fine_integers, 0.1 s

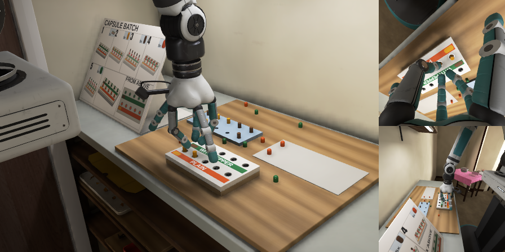R 444 17 76, 0 0 -100, 100 1 0, 17, tips 0 -17 147, 107 -35 134, 10 13 147, -10 13 147, -105 -34 135. Base. Camera 2 -589 451, 53 74 -41, 79 -61 -8
44398,1712,7603,22050,22369,-15,1742,0,-1660,14714,10685,-3468,13432,988,1332,14666,-1026,1348,14705,-10527,-3395,13539,0,0,0

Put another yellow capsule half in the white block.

47354,4316,8031,21156,23218,-30,1824,0,-1676,14715,11215,-3672,12970,1046,1375,14682,-1101,1439,14718,-11228,-3595,12939,12,-12,-6
